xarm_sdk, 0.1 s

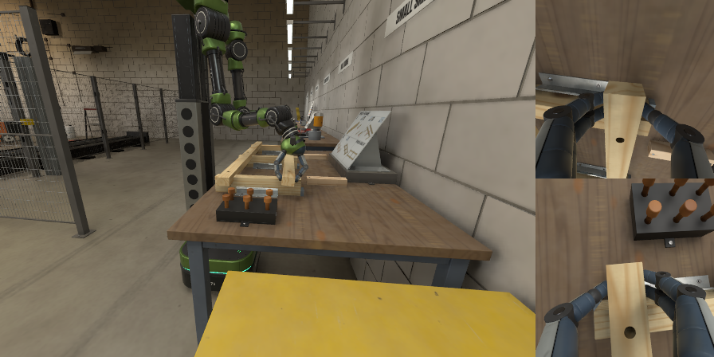R 443 -556 81, -9 -43 -90, -99 0 10, 39, tips 0 -26 144, 12 29 146, -12 29 146. L 439 384 80, -10 -18 -98, 99 0 -10, 39, tips 0 26 145, 12 -30 146, -12 -30 146. Base. Camera 441 -1326 306, -9 95 -29, 99 10 1
right.set_servo_cartesian([443.3, -556.2, 81.2, 173.4, -25.3, -87.0])
right.set_gripper_position(261)
right.move_thumb(0.0, -26.4, 144.2)
right.move_index(11.5, 29.5, 146.2)
right.move_middle(-11.5, 29.3, 146.3)
left.set_servo_cartesian([439.2, 384.4, 79.8, -174.0, 10.1, 90.9])
left.set_gripper_position(260)
left.move_thumb(0.0, 26.2, 144.6)
left.move_index(11.5, -29.6, 146.2)
left.move_middle(-11.5, -29.5, 146.4)
base.move(0.0, 0.0, 0.0)

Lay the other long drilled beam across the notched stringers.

right.set_servo_cartesian([442.6, -555.8, 73.4, 177.7, -25.4, -88.8])
right.set_gripper_position(162)
right.move_thumb(0.0, -1.6, 135.2)
right.move_index(11.5, 7.3, 139.4)
right.move_middle(-11.5, 6.1, 138.5)
left.set_servo_cartesian([439.4, 384.1, 72.2, -178.0, 10.2, 90.7])
left.set_gripper_position(161)
left.move_thumb(0.0, 0.3, 133.8)
left.move_index(11.5, -7.2, 139.6)
left.move_middle(-11.5, -7.0, 139.8)
